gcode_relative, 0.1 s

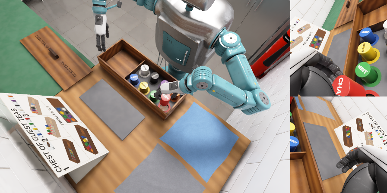R 488 -231 202, 0 1 -100, 82 57 0, 79, tips 15 -1 124, 22 94 125, 4 94 125. L 485 181 146, 0 0 -100, -64 77 0, 40, tips 14 -19 124, 21 -74 125, 4 -74 125. Base. Camera 818 319 844, -34 -27 -90, -67 74 3

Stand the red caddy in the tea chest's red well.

T1 G91 G1 X0.0 Y0.0 Z0.0 A0.0 B0.0 C0.0 S79.4
T2 G91 G1 X-1.0 Y1.4 Z-10.5 A0.0 B0.0 C0.0 S24.7
